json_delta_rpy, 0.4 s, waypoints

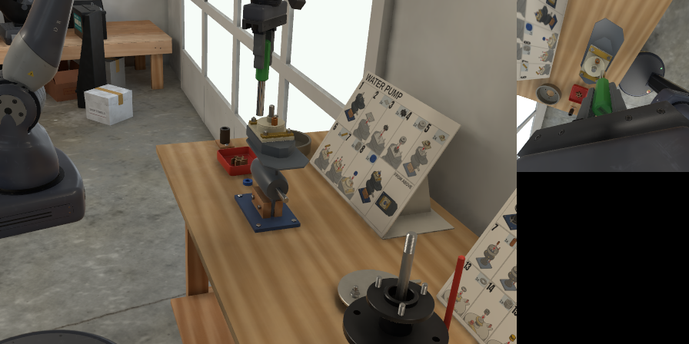R 540 -166 372, -1 0 -100, -86 -52 1, 26. Base. Camera -101 -1210 700, 47 77 -43, 86 -51 4

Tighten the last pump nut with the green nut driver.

{"arm": {"position": {"x": 26.9, "y": 19.9, "z": 3.1}, "rotation": {"roll": 0.8, "pitch": -0.4, "yaw": 52.8}, "grip": 0.00}, "base": {"forward": 0.1, "left": -0.2, "turn_left": 0.0}}
